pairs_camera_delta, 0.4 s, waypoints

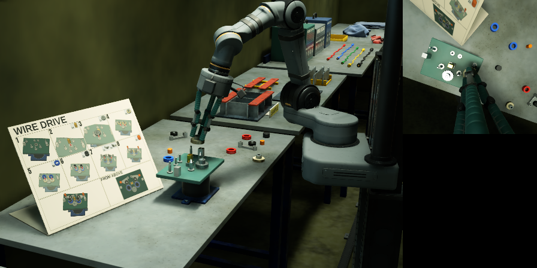R -8 0 1727, -29 92 26, -65 -39 65, 21. Base. Camera 699, 1 -95 -31

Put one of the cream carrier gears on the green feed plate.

position x=-18 y=+24 z=-85 rotation rx=-0.5 ry=-3.9 rz=-4.6 grip=-10 | base forward=+0 left=+0 turn_left=+0.0
